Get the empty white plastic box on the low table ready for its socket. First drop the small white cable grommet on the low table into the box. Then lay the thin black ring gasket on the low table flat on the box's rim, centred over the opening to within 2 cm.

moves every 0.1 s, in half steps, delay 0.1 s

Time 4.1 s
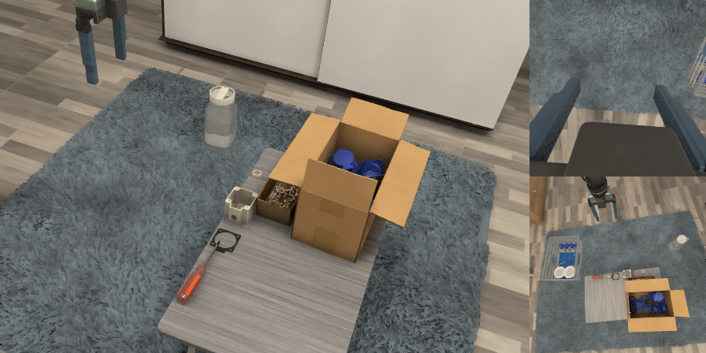C542 R446640468500600500465500406080e371581466

hold
R502500500
R510502498500500496500
R526506498500502492500e508512512
R544510496498504488500e516520522
R558512494496504482500e522526528
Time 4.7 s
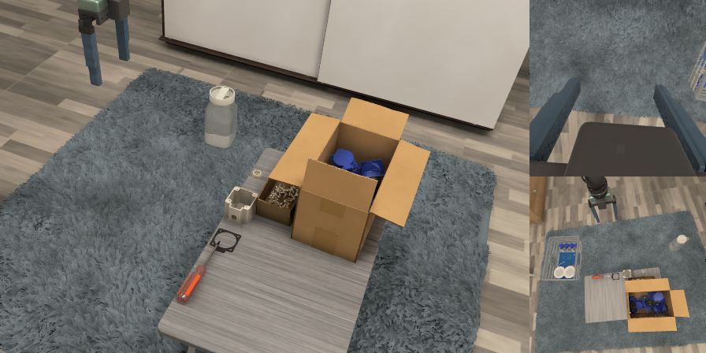C542 R448640467503600500464501407080e371582468

R570512492496504478500e524530534
R580514490496506476500e530534542
R586516490494508474500e536534552
R588518490492508474500e538534560
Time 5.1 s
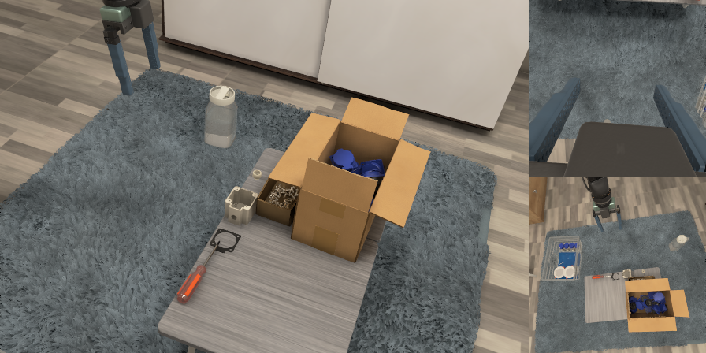C542 R463643466518598497461504408080e377589475

R588520492492508474500e542532568
R584522496490508476500e544530574
R580524500490506478500e546526578
R572528508490506480500e546520582
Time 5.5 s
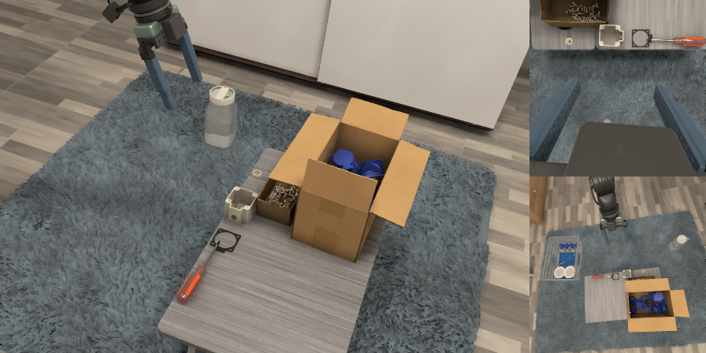C542 R482648464535593490457507410080e387596489

R564532518488504484500e546512584
R558532528488502488500
R552534538490500492500e544498580
R544534548492498494500e542494578
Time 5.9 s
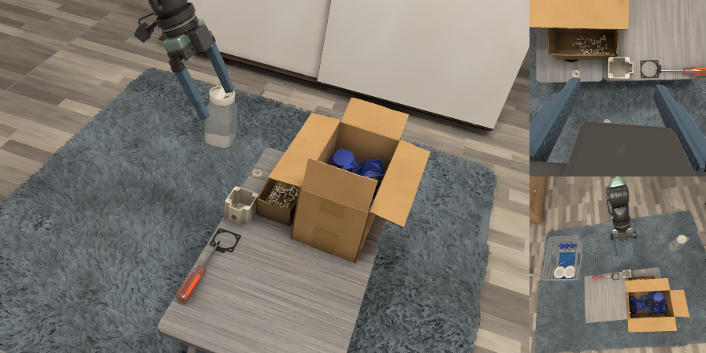C542 R496655468545587483455506411080e397599508

R538530554492496496500e536490574
R532528560494494498500e530486566
R528524560496494498500e526484558
R522518556496494498500e520484550
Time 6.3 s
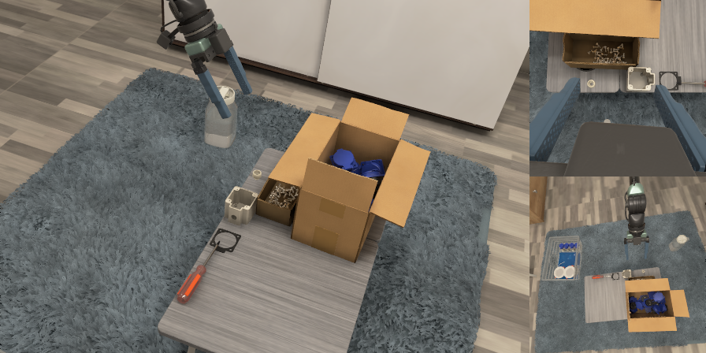C542 R505662480549585479458502409080e406597524

R518512550496494500500e516486540
R514510538498494500500e512488528
R508506524e508492518
R502502512500498500500e502496508
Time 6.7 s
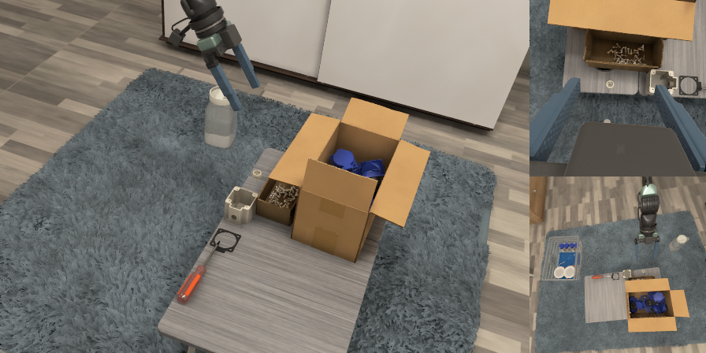C542 R509665491550584480462500407080e409593533

hold
hold
hold
R500504498
R500514498e500514500
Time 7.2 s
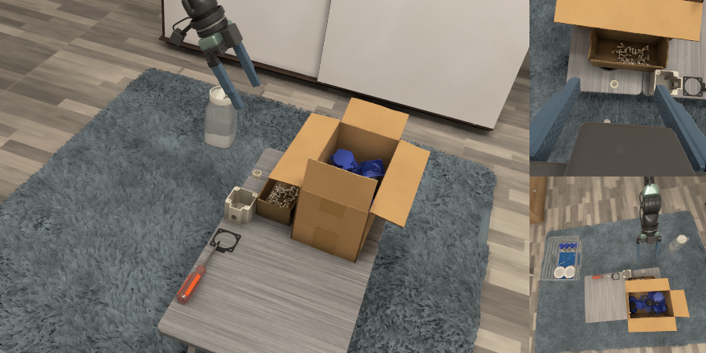C542 R509665492551584480463500407080e410593534

R500526500e500530502
R502538502e500540502
R502548500e502542498
R500552500e502542498
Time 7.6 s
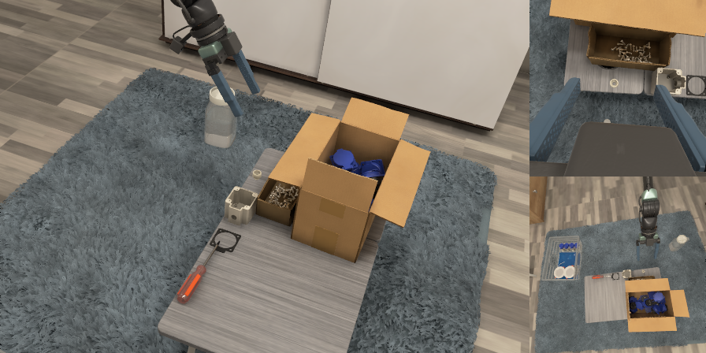C542 R509671492551584480463500407080e410598534

R500546500e500542500
R500544500e500542500
R500542500e498542500
R500542500e498542500
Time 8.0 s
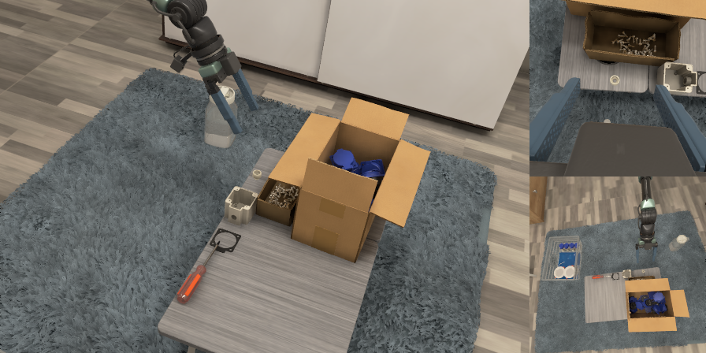C542 R509681492551584480463500407080e410608533

R500540500e498542500
R500542500e500542500
R500540500e500542500
R500538500e500542502
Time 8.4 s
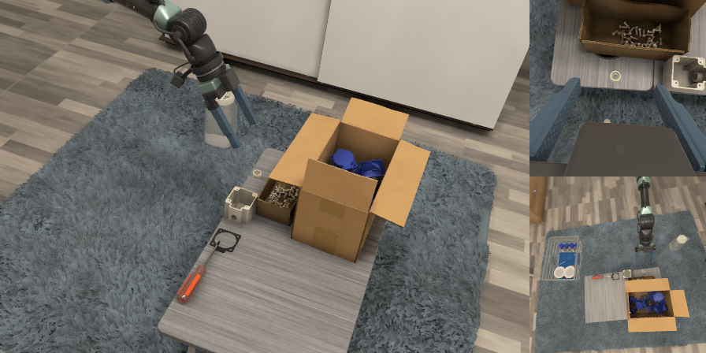C542 R509691492551584480463500407080e410617533

R500532500e498542502
R500520500e498530502
hold
hold
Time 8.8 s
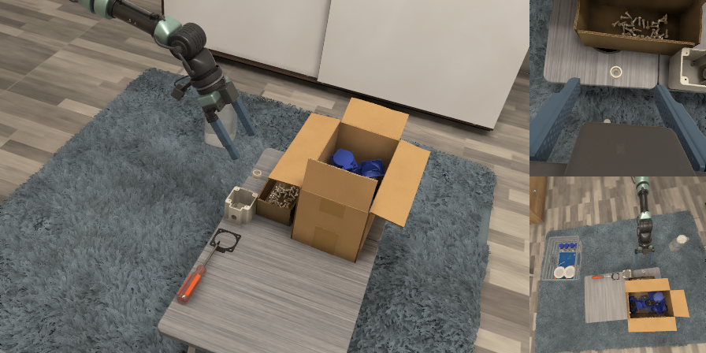C542 R509698492551584480463500407080e410625534

hold
hold
hold
R508516496500500500462
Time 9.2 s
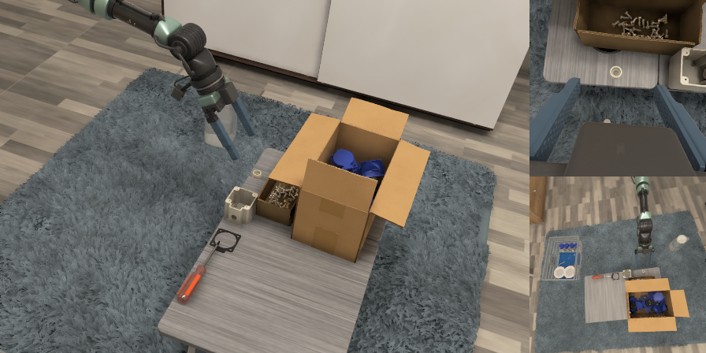C542 R509698492551584480463500407080e410625534

R518536494
R526554490
R530560488
R528554490
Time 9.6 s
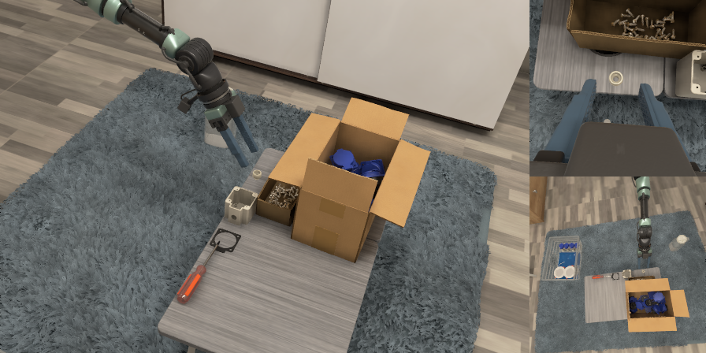C542 R514706491550584480463500407042e416624532

R522544492
R514530496
R508518498
R504508498
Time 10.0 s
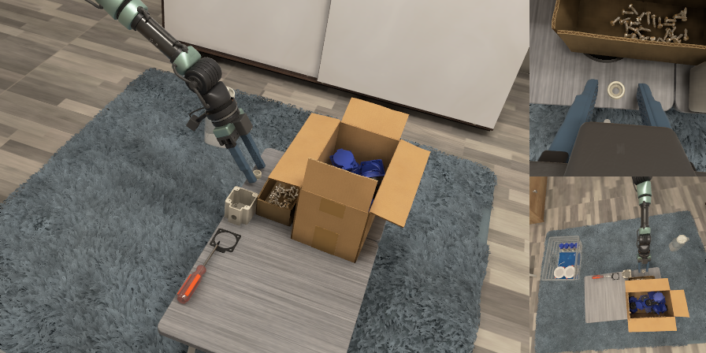C542 R518715489551584480463500407042e427620526

hold
R500500500
hold
R500500500500502500474
hold
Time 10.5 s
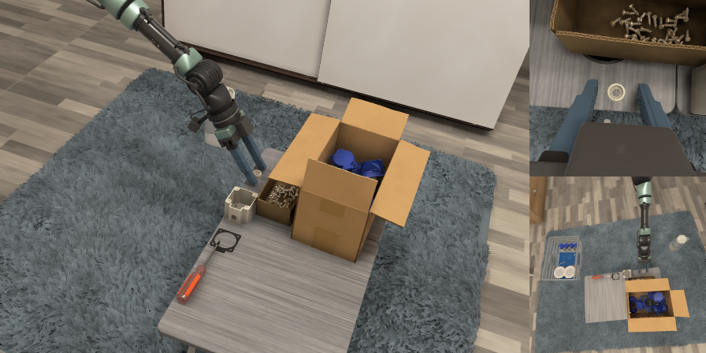C542 R518715489551584480463500407042e428620525

hold
hold
R500498500
R500484500
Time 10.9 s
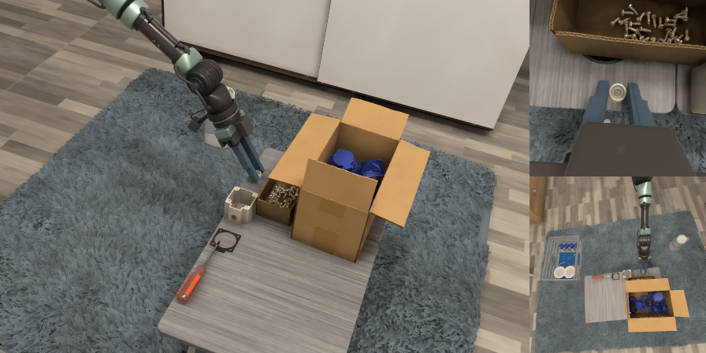C542 R518715489550584480462500407019e428620525

R500468498
R498450496
R494438490
R486440466e474510512
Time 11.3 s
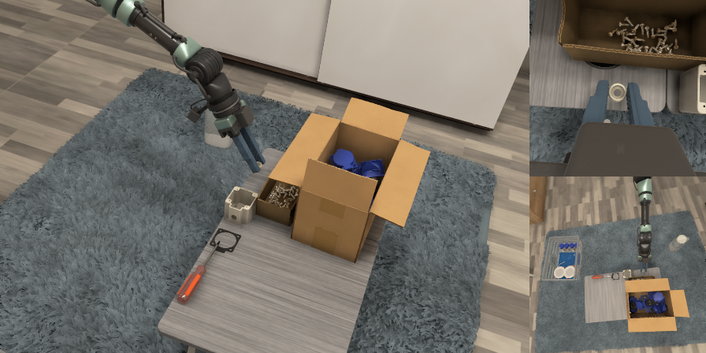C542 R518707488551584480462500407019e424621529

R476452440
R468474424500502500500
R464494422
R468502430
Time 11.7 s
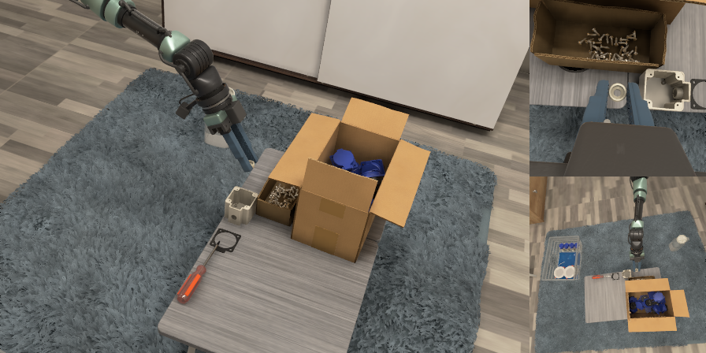C542 R512698475550584479462500408019e419624528

R476502442
R482502456
R486502470498502500500
hold
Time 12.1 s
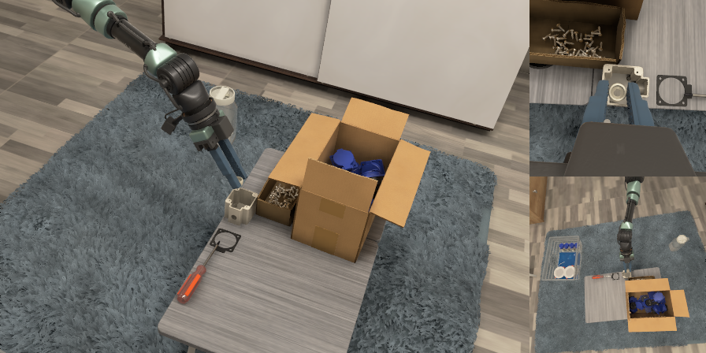C542 R507699463550584479461500408019e418626522

R498500496
hold
hold
R506508498
R510518496
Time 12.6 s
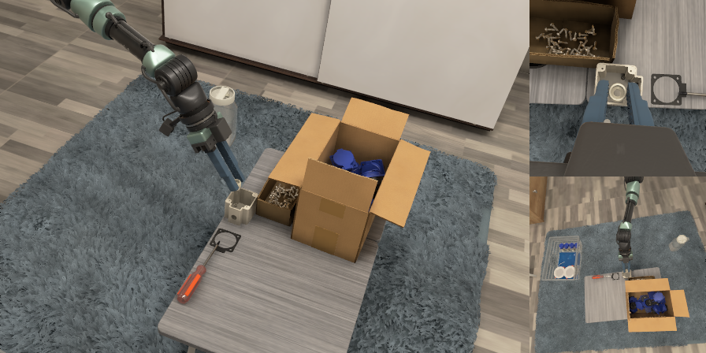C542 R507699462550584478461499408019e417626521

R512522496
R514522496
R512518498500498500500
R506514498
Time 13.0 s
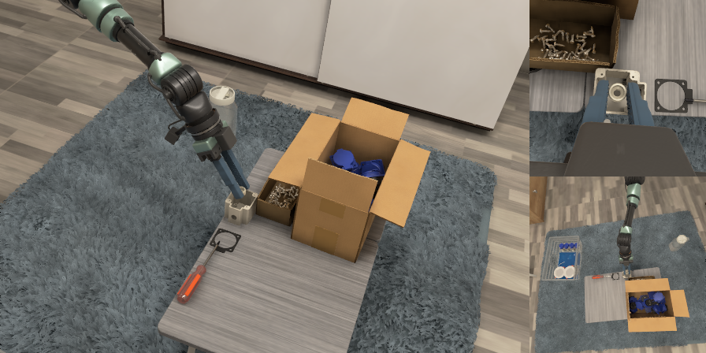C542 R510704461550584478461500408019e422624520

hold
hold
R500500500
hold
R500500500502500500540
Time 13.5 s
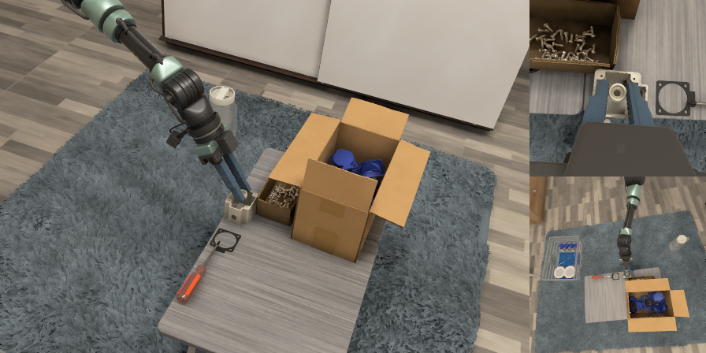C542 R510705461550584479462500408019e424624519

R500500500502500500540
R500500500500500500540
R500500500500500500532
hold
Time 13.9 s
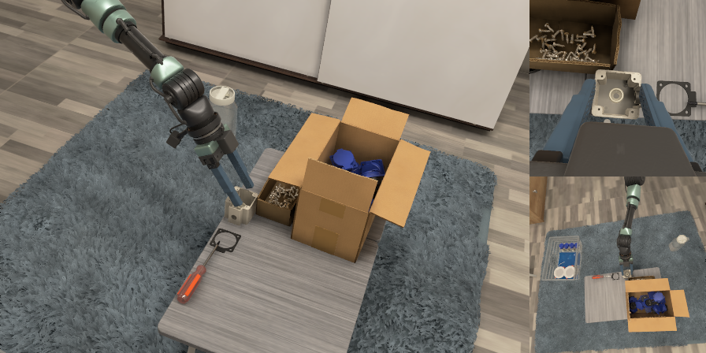C542 R510705461550584479462500408055e424623519

hold
R500498498
R498488490
R494480478
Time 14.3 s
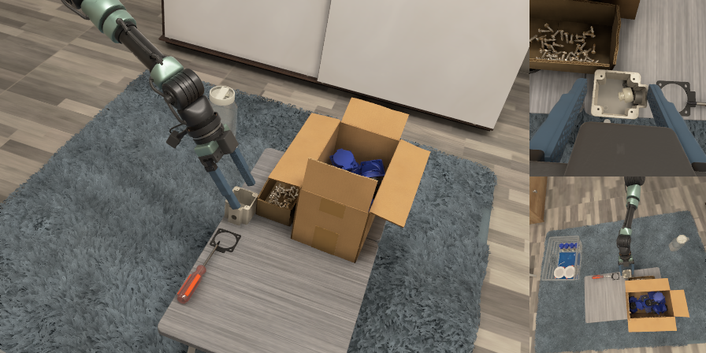C542 R510704461550584479462500408065e424623519

R488486458500498500500e510496488
R484494438
R480502424500496500500
R480506420
